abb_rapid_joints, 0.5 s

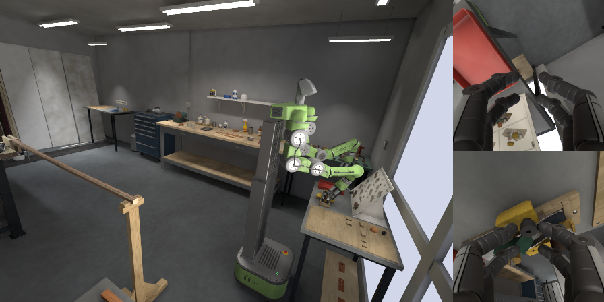R joints -36 0 70 22 144 139 -79, 366 100 54, -40 6 -91, -41 -91 12, 27, tips 18 -22 146, 18 22 147, -18 21 146, -18 -21 146. L joints 38 0 61 55 111 158 -49, 441 476 135, 0 0 -100, 54 84 -1, 26, tips 18 21 146, 18 -21 147, -18 -21 147, -18 21 147. Torso joints 802. Base. Camera 278 -1432 766, -44 84 -32, 87 49 8
T_ROB_R: MoveAbsJ [-36.1,-0.2,70.0,22.2,144.0,139.2,-78.6], vmax, fine, tool0;
T_ROB_R: g_MoveTo 27.4;
T_ROB_R: Set_thumb [18.4,-21.9,146.3];
T_ROB_R: Set_index [18.4,21.5,147.0];
T_ROB_R: Set_middle [-18.4,21.5,146.4];
T_ROB_R: Set_ring [-18.4,-20.7,146.0];
T_ROB_L: MoveAbsJ [37.6,-0.1,61.5,54.9,111.4,157.8,-49.2], vmax, fine, tool0;
T_ROB_L: g_MoveTo 25.6;
T_ROB_L: Set_thumb [18.4,21.0,146.3];
T_ROB_L: Set_index [18.4,-20.6,146.7];
T_ROB_L: Set_middle [-18.4,-20.6,146.7];
T_ROB_L: Set_ring [-18.4,20.6,146.7];
Set_torso [802.3];
Set_base [0.0,0.0,0.0];

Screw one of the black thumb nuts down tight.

T_ROB_R: MoveAbsJ [-36.2,-0.1,69.9,22.3,144.0,139.3,-78.4], vmax, fine, tool0;
T_ROB_R: g_MoveTo 17.9;
T_ROB_R: Set_thumb [18.4,-17.8,146.3];
T_ROB_R: Set_index [18.4,17.4,146.8];
T_ROB_R: Set_middle [-18.4,17.4,146.4];
T_ROB_R: Set_ring [-18.4,-16.7,146.0];
T_ROB_L: g_MoveTo 25.5;
T_ROB_L: Set_thumb [18.4,21.1,146.3];
T_ROB_L: Set_index [18.4,-21.0,146.8];
T_ROB_L: Set_middle [-18.4,-21.0,146.8];
T_ROB_L: Set_ring [-18.4,20.9,146.8];
Set_base [-0.1,0.0,0.0];
